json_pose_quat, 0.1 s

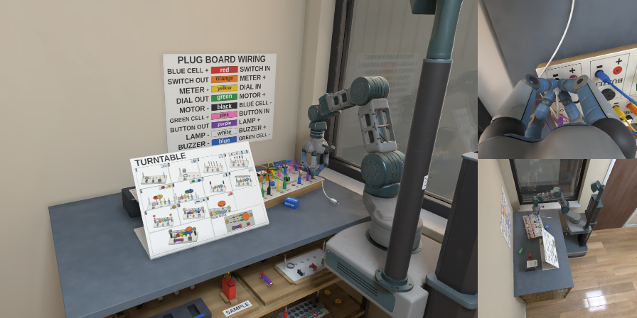R 569 -143 67, 1 0 -100, 75 66 1, 5, tips 0 -12 157, 11 0 157, 0 12 158, -13 0 157. Base. Camera -468 866 610, 81 -49 -33, -51 -86 2
{"arm": {"position": [0.569, -0.143, 0.067], "rotation": [0.003, 0.410, 0.912, 0.002], "gripper": 0.005, "thumb": [0.000, -0.012, 0.157], "index": [0.011, 0.000, 0.157], "middle": [0.000, 0.012, 0.158], "ring": [-0.013, 0.000, 0.157]}, "base": [0.000, 0.000, 0.000]}

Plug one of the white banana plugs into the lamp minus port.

{"arm": {"position": [0.568, -0.144, 0.057], "rotation": [0.001, 0.409, 0.912, 0.000], "gripper": 0.000, "thumb": [0.000, 0.018, 0.135], "index": [-0.033, 0.000, 0.117], "middle": [0.000, -0.034, 0.117], "ring": [0.031, 0.000, 0.118]}}
